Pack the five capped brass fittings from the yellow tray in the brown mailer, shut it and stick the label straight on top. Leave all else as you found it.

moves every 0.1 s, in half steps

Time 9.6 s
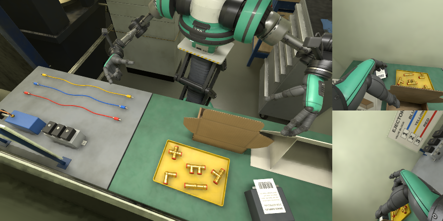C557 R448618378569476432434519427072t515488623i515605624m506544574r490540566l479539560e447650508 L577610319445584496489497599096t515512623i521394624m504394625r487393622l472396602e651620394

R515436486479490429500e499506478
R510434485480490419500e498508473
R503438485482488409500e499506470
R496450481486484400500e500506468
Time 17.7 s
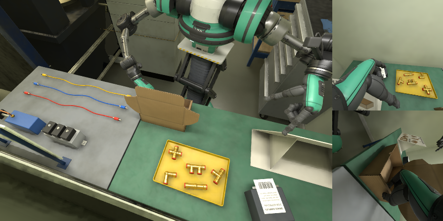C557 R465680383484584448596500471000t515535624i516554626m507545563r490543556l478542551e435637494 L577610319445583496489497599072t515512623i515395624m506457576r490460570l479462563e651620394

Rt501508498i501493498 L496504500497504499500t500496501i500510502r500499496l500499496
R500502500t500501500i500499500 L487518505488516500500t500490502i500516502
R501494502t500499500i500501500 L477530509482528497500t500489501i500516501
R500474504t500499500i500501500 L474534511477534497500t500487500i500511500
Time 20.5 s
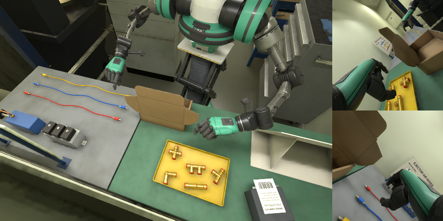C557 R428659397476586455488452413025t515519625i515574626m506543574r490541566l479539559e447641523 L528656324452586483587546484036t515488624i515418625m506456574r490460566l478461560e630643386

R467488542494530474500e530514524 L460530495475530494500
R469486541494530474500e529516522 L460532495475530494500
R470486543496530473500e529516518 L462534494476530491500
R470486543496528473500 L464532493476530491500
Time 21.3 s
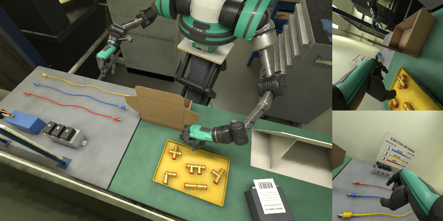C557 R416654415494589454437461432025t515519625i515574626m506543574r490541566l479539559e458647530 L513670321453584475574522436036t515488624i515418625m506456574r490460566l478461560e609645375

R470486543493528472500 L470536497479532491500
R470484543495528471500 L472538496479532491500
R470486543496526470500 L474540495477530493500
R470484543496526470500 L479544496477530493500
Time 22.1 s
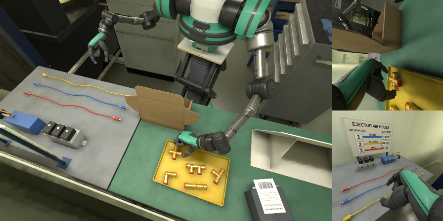C557 R404648432512584447407491464025t515519625i515574626m506543574r490541566l479539559e462650530 L506683320451583472550500414036t515488624i515418625m506456574r490460566l478461560e595644371

R474488536497522474500
R486492520498512485500
hold
hold
hold
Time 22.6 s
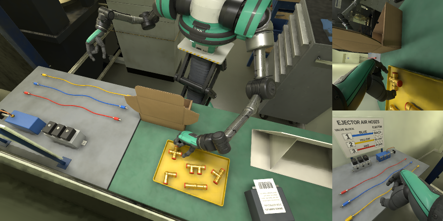C557 R401646436516582445404500472025t515519625i515574626m506543574r490541566l479539559e461650529 L506683320451583472551500414036t515488624i515418625m506456574r490460566l478461560e595644371

L482516501500498500500
L464532502
R498500501 L465546500
L479548496
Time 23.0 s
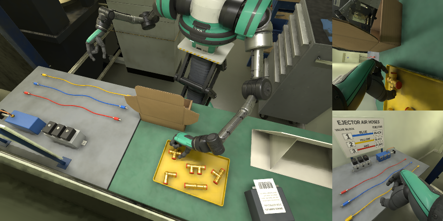C557 R401646436516582445404500472025t515519625i515574626m506543574r490541566l479539559e461650529 L501688320451583471551500414036t515488624i515418625m506456574r490460566l478461560e590644372

L494534497
hold
L503508501499500498500
Lt503499500
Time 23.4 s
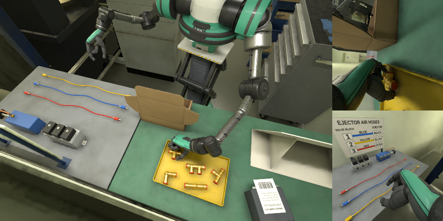C557 R401646436516582445404500472025t515519625i515574626m506543574r490541566l479539559e461650529 L500691319451582471551500414037t513489624i514418625m506456574r490460566l478461560e588645372

hold
Lt503497500i501503500
L502502499498500501500t502492500i501509500
L502496499t502488500i501512500
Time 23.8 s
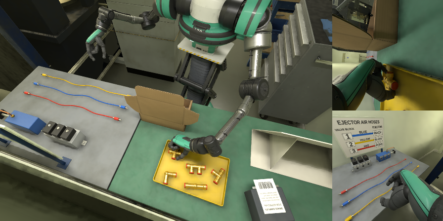C557 R401646436516582445404500472025t515519625i515574626m506543574r490541566l479539559e461650529 L500691319451582470551500414031t514485624i515422625m506456574r490460566l478461560e588645372

L502496499t502500500i501512500
L500498500502500499500t501501500i500508500
L500498500t501490498i501509498m500500498r500500498l500500499
L500498500501500497500t502475495i503519494m500500497r500500497l501500497
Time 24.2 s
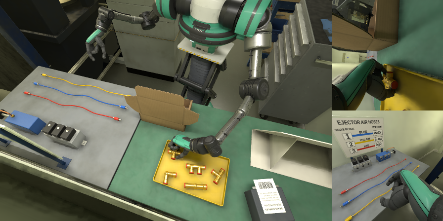C557 R401646436516582445404500472025t515519625i515574626m506543574r490541566l479539559e461650529 L500691319451582471551500414021t516481624i516433625m506456573r490460565l478461559e588645372

Lt502472493i503522492m500500497
L500498500t501481496i502517495m500500497r500500497l501499497
L500490500t501477494i502521493m500500497r500500497
L501478502i503522493m500500497l500500498
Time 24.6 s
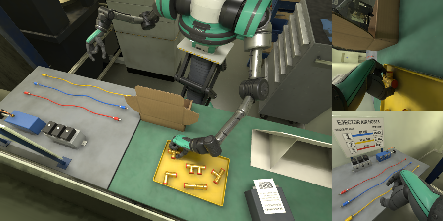C557 R401646436516582445404500472025t515519625i515574626m506543574r490541566l479539559e461650529 L500690319452583471551499414019t516478624i515433624m506456569r490460562l479460556e588645372

L504456502t501476494m500500497r500500497l500500498
L507438505t501475493i504523492m500500497l500500498
L510426506t502474493i504525491m500500497r500500497l500499498
L510428506t502471491i504528489m500500497l500499498
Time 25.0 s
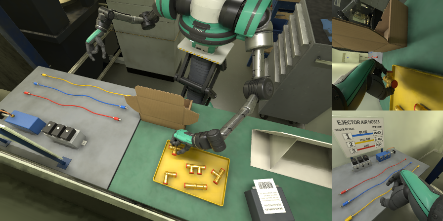C557 R401646436516582445404500472025t515519625i515574626m506543574r490541566l479539559e461650529 L502678320452583471551499414018t515478624i517433625m506456565r491460558l479459553e592643371

L506452503t503469489i504530487r499499498l500499498
L503480501m500499498
Lt503469490l500499499
Lm500499499r500499499
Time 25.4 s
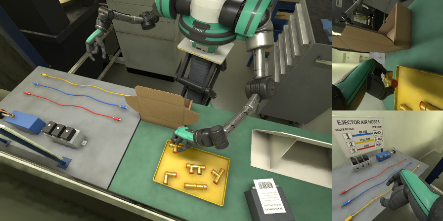C557 R401646436516582445404500472025t515519625i515574626m506543574r490541566l479539559e461650529 L503674320452583471551499414018t516477624i515433625m506455563r490459557l478458551e593642370

L507498500500498500500
L545496502502486496500e551500505
L584494502505472493500t502469490r500498499
L608490507507466489500
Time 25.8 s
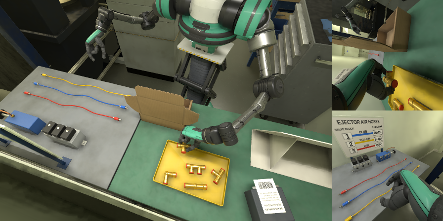C557 R401646436516582445404500472025t515519625i515574626m506543574r490541566l479539559e461650529 L514673320459585467562499421018t516477624i515433625m506455563r490457556l478458551e603642371

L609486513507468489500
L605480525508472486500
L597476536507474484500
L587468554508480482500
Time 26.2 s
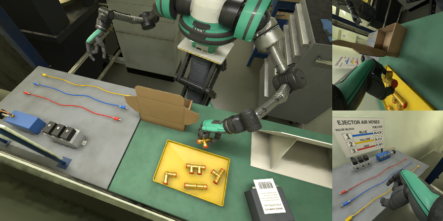C557 R401646436516582445404500472025t515519625i515574626m506543574r490541566l479539559e461650529 L535669326474590464576496435018t516477624i515433625m506455563r490457556l478458551e624638377

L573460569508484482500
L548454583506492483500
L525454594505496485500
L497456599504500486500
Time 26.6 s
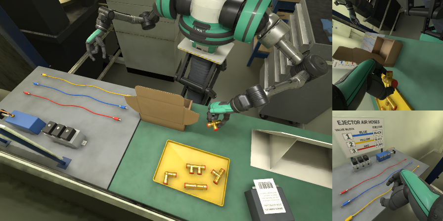C557 R401646436516582445404500472025t515519625i515574626m506543574r490541566l479539559e461650529 L544661344487593466579489439018t516477624i515433625m506455563r490457556l478458551e639626382

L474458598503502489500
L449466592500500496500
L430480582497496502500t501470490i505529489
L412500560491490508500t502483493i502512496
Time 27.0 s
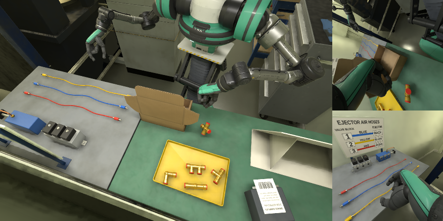C557 R401646436516582445404500472025t515519625i515574626m506543574r490541566l479539559e461650529 L533655362489593464580486441000t516460620i519451619m507455563r490457556l478458551e635628379

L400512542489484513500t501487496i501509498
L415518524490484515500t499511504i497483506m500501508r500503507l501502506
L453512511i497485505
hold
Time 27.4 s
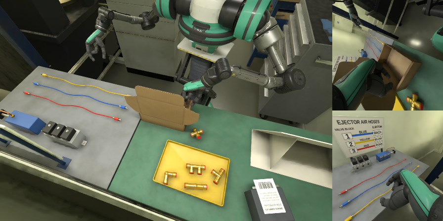C557 R401646436516582445404500472025t515519625i515574626m506543574r490541566l479539559e461650529 L519658365486590458585489449007t515469624i516438625m507456570r490460562l479460556e623638377

Lt500504501r500500502
L502500499500500500500i499499500m500500502r500500502l500500502
L500500500r500500502
L498498501t500501500i499499500m500500502r500500502
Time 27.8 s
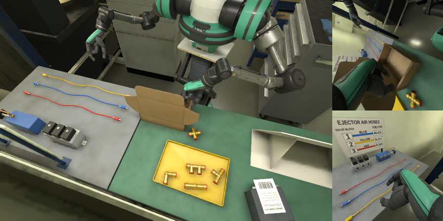C557 R401646436516582445404500472025t515519625i515574626m506543574r490541566l479539559e461650529 L519658365486590458585489449010t515471624i515436625m507456572r490460564l479460558e623638377

L504480495507492500500t500506500i500493500m500500502r500500502l500501501
L512454488515480503500t500512500i500488500
L518438483521470504500t500516500i500484500
L519436482523468503500
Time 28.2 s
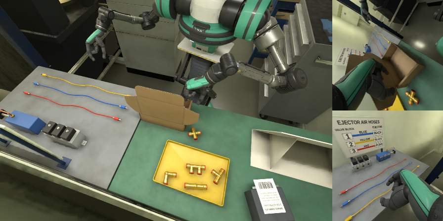C557 R401646436516582445404500472025t515519625i515574626m506543574r490541566l479539559e461650529 L522649364490594466592496461030t515484624i515422625m507456574r490460566l478461559e623636376

L523438480523468503500
L526440478523468503500
L531444477523468503500
L534448475524468505500
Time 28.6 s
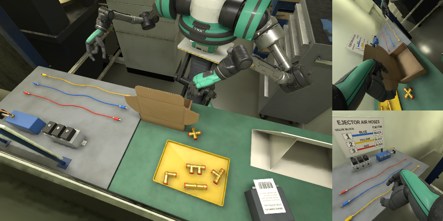C557 R401646436516582445404500472025t515519625i515574626m506543574r490541566l479539559e461650529 L527637360493598480598503482036t515488624i515418625m507456574r490460566l478461559e625632374

L540458474522468506500
L545466474522468506500
L549480474522468506500
L553492472522468506500
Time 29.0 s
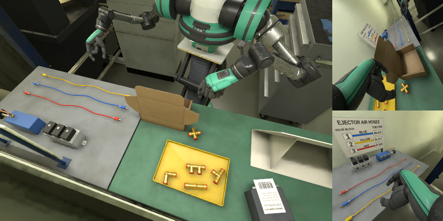C557 R401646436516582445404500472025t515519625i515574626m506543574r490541566l479539559e461650529 L537632355491599494599509506036t515488624i515418625m507456574r490460566l478461559e633628377

L553506472521468509500e541512543
L551518473522468510500
L547534473522470510500
L539544472521470509500
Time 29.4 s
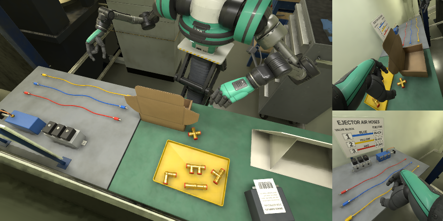C557 R401646436516582445404500472025t515519625i515574626m506543574r490541566l479539559e461651529 L546636350483598507595514529036t515488624i515418625m507456574r490460566l478461559e639634387

L531558473521470509500
L520568475521468509500
L502578476521468509500
L482584478521470509500
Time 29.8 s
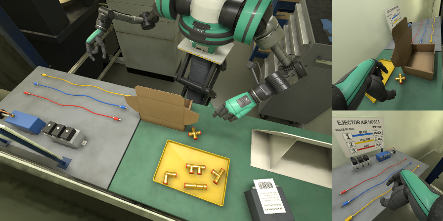C557 R401646436516582445404500472025t515519625i515574626m506543574r490541566l479539559e461651529 L549650345474595517585514551036t515488624i515418625m507456574r490460566l478461559e639643397

L463588480523470507500
L448586482523470507500
L438584485522468506500
L433584488522468506500
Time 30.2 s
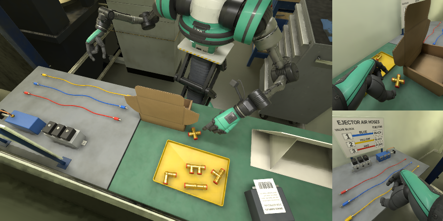C557 R401646436516582445404500472025t515519625i515574626m506543574r490541566l479539559e461651529 L538667342465590526571507570036t515488624i515418625m507456574r490460566l478461559e634650399

L438584492521470504500
L447584496519472505500
L467560499514478504500
L484528500
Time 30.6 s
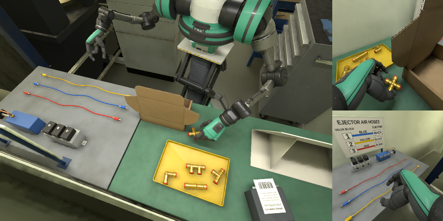C557 R401646436516582445404500472025t515519625i515574626m506543574r490541566l479539559e461651529 L529681341457585531558500582036t515488624i515418625m507456574r490460566l478461559e626657401

hold
hold
L495522496500504500500
L490544494500506500500
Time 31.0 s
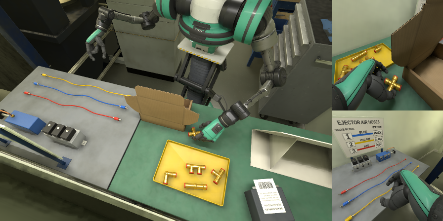C557 R401646436516582445404500472025t515519625i515574626m506543574r490541566l479539559e461651529 L528685340458585531559500581036t515488624i515418625m507456574r490460566l478461559e625657401

L486556499
L489548504
L494530506
L499512503
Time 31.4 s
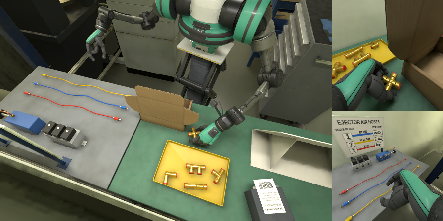C557 R401646436516582445404500472025t515519625i515574626m506543574r490541566l479539559e461651529 L526692341458585531560500580036t515488624i515418625m507456574r490460566l478461559e623659402

hold
hold
L498498501498500497500t499496500i499503500
L498494501t499491500i499508500
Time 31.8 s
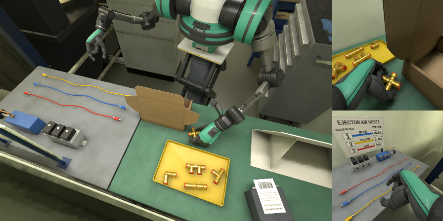C557 R401646436516582445404500472025t515519625i515574626m506543574r490541566l479539559e461651529 L526692341459586530560500580034t515487624i515419625m507456574r490460566l478461559e623659402

L500494500t500487500i500512500
L502496499501500502500t500502500i501512500
L502498499502500503500t501498499i501505499
Lt501486497i502513497m500500498r500500498l500500498
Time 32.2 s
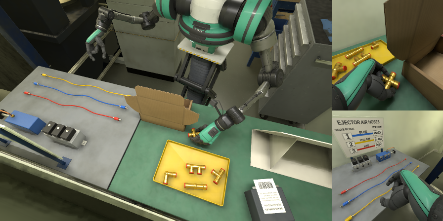C557 R401646436516582445404500472025t515519625i515574626m506543574r490541566l479539559e461651529 L526691341458585531560501580023t515481624i516431625m507456574r490460566l478461559e623659402

Lt502475494i503520493m500500497r500500497l501500497
L500498500t502476494i503521493m500500497
L500490500t502478495i503522493m500500497r500500497l501499497
L501478502t501487498i501513497m500500497r500500497
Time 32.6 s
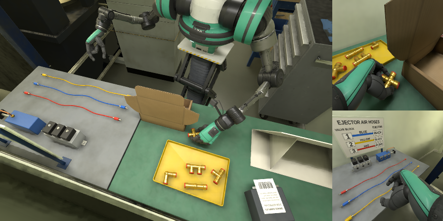C557 R401646436516582445404500472025t515519625i515574626m506543574r490541566l479539559e461651529 L526690341458585531560500580018t515477624i517432625m507456570r490460562l479460555e623659402

L514462508t502486497i501515496m500500497l500500498
L529450518t501487498i500513497m500500497r500500497l500500498
L540442525t502485497i502515496m500500497l500500498e538482517
L540442525t502482496i502518495m500500497r500499497l500499498
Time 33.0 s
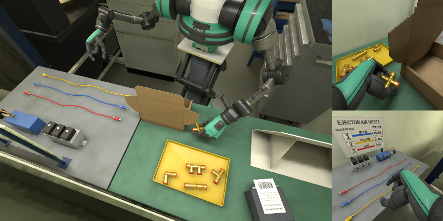C557 R401646436516582445404500472025t515519625i515574626m506543574r490541566l479539559e461651529 L532680344457585531559501580019t515477624i516432625m507456566r490460559l479460553e629657404

L526462517t503478494i503522493m500500497l500499498
L511486507t503475492i503525491m500499498
Lt503472491i504527490m500499498r499499499l500499499
Lt504469489i505530488
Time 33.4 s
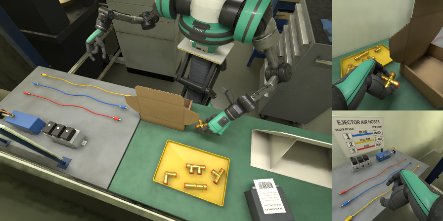C557 R401646436516582445404500472025t515519625i515574626m506543574r490541566l479539559e461650529 L534677346458585531560501580018t515477624i515432625m507455563r490459557l478459551e632655406

L503496505501502497500r500499499
L521480532497508495500r500499499
L535464560493516492500t503470490
L520452581494526490500
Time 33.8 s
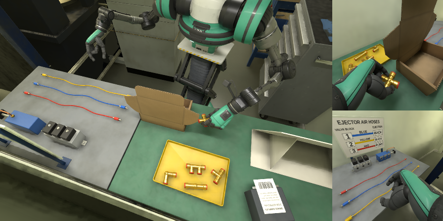C557 R401646436516582445404500472025t515519625i515574626m506543574r490541566l479539559e461650529 L539673354463588531565500576018t515476624i515432625m507455563r490458556l478458551e636652408

L485450585498532489500
L449456579499536491500
L424466568499536494500
L405478555495536496500e427514427
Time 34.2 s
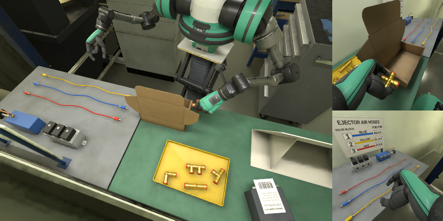C557 R401646436516582445404500472025t515519625i515574626m506543574r490541566l479539559e461650529 L528666369477590537581497558018t515476624i515432625m507455563r490458556l478458551e635649399

L397490546492536498500e407526436
L395508538488534500500e399530450
L401526532487532501500e405528468
L424554524488528500500
